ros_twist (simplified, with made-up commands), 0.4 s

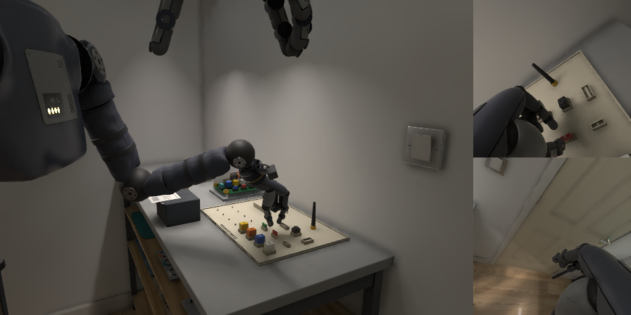R 400 -270 454, 0 0 -100, 100 0 0, 96, tips 15 -12 123, 21 106 124, 4 106 125, -13 107 122, -28 104 102. L 546 241 56, 0 0 -100, -87 -49 0, 5, tips 15 -32 124, 16 -61 125, 6 -43 75, -10 -40 66, -21 -39 60. Base. Camera 390 -574 414, 6 97 -21, 100 -6 0

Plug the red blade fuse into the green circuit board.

right_twist: {linear: {x: 0.000, y: 0.000, z: 0.000}, angular: {x: 0.00, y: 0.00, z: 0.00}}
right_gripper: {position: 0.096}
right_thumb: {thumb_x: 0.000, thumb_y: 0.000, thumb_z: 0.000}
right_index: {index_x: 0.000, index_y: 0.000, index_z: 0.000}
right_middle: {middle_x: 0.000, middle_y: 0.000, middle_z: 0.000}
right_ring: {ring_x: 0.000, ring_y: 0.000, ring_z: 0.000}
right_little: {little_x: 0.000, little_y: 0.000, little_z: 0.000}
left_twist: {linear: {x: 0.001, y: 0.002, z: -0.061}, angular: {x: -0.02, y: -0.01, z: 0.00}}
left_gripper: {position: 0.005}
left_thumb: {thumb_x: 0.000, thumb_y: 0.000, thumb_z: 0.000}
left_index: {index_x: 0.000, index_y: 0.000, index_z: 0.000}
left_middle: {middle_x: 0.000, middle_y: 0.000, middle_z: 0.000}
left_ring: {ring_x: 0.000, ring_y: 0.000, ring_z: 0.000}
left_little: {little_x: 0.000, little_y: 0.000, little_z: 0.000}
cmd_vel: {linear: {x: 0.000, y: 0.000}, angular: {z: 0.000}}
